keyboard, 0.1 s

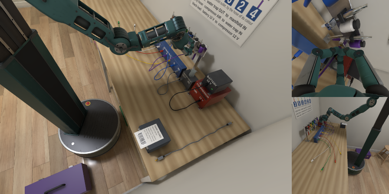R 309 488 660, 77 62 14, 52 -49 -71, 0, tips 0 -10 149, 0 0 145, -10 6 150. Base. Camera 1432, 8 84 54, 100 -9 0

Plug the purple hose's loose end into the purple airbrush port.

> z41
